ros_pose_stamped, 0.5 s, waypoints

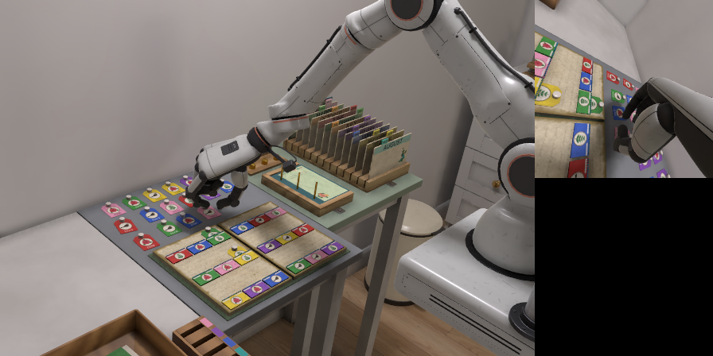R 702 167 38, 20 0 -98, 47 88 10, 4, tips 24 48 155, 25 85 157, 9 61 105, -14 58 92, -30 56 84. Base. Camera -253 1001 825, 60 -64 -48, -69 -72 9
pose: {position: {x: 0.7015, y: 0.1670, z: 0.0383}, orientation: {x: 0.247, y: 0.964, z: 0.025, w: 0.095}}
gripper: {position: 0.0038}
thumb: {thumb_x: 0.0240, thumb_y: 0.0483, thumb_z: 0.1550}
index: {index_x: 0.0253, index_y: 0.0854, index_z: 0.1566}
middle: {middle_x: 0.0089, middle_y: 0.0613, middle_z: 0.1049}
ring: {ring_x: -0.0143, ring_y: 0.0578, ring_z: 0.0921}
little: {little_x: -0.0302, little_y: 0.0558, little_z: 0.0844}
base: {forward: 0.0000, left: 0.0000, turn_left: 0.000}

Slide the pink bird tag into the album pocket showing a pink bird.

pose: {position: {x: 0.7563, y: 0.1478, z: 0.0091}, orientation: {x: 0.235, y: 0.966, z: 0.031, w: 0.099}}
gripper: {position: 0.0032}
thumb: {thumb_x: 0.0239, thumb_y: 0.0487, thumb_z: 0.1550}
index: {index_x: 0.0251, index_y: 0.0849, index_z: 0.1568}
middle: {middle_x: 0.0089, middle_y: 0.0612, middle_z: 0.1049}
ring: {ring_x: -0.0143, ring_y: 0.0574, ring_z: 0.0932}
little: {little_x: -0.0297, little_y: 0.0560, little_z: 0.0843}
base: {forward: -0.0001, left: 0.0000, turn_left: 0.000}
